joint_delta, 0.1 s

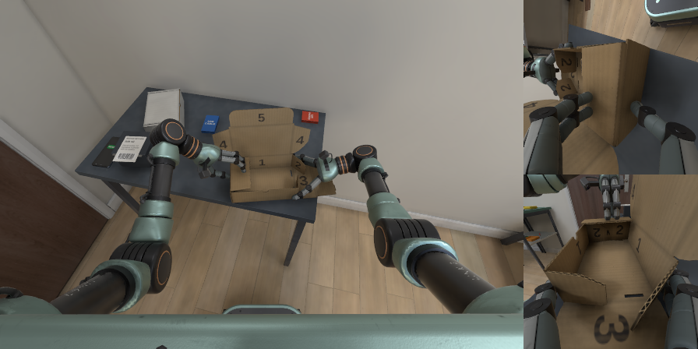R joints 33 9 42 76 -94 -16, 558 -105 810, -5 94 -34, 100 5 0, 126, tips 0 -80 143, 12 80 144, -12 76 145. L joints 25 1 81 43 -99 -76, 556 87 846, 5 -66 -75, -6 74 -66, 52, tips 0 36 146, 12 -33 146, -12 -33 146. Torso joints 694. Base. Head 0 55. Camera 126 0 1444, 57 0 -82, 0 -100 0

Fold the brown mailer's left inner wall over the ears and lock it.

R502499497498499496499t500499500i500500499m500501500 L516481487443488493482t500494499i500506499m500503500 B500500500 E500500
